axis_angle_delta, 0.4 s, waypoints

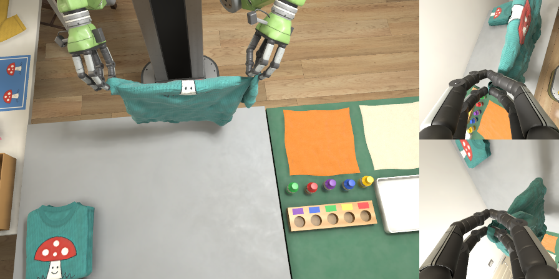R 452 -163 409, 71 15 -69, -68 40 -62, 0, tips 18 -4 147, 18 5 148, -18 8 148, -18 -8 148. L 454 237 409, 60 -42 -68, -80 -30 -52, 0, tips 18 1 147, 18 -8 148, -18 -8 148, -18 8 148. Base. Camera 885 71 1179, -32 3 -95, 10 99 0

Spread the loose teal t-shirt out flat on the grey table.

right position: -2.5 -0.1 -5.9; rotation: -0.35 0.93 -0.01 5.3; thumb: 0.0 3.1 -2.2; index: 0.0 -4.6 -3.7; middle: 0.0 -4.7 -3.7; ring: 0.0 4.6 -3.6
left position: -2.5 0.0 -5.8; rotation: 0.62 0.78 0.01 5.8; thumb: 0.0 -3.2 -2.3; index: 0.0 4.5 -3.6; middle: 0.0 4.6 -3.7; ring: 0.0 -4.6 -3.7
base: 0.0 0.0 0.0
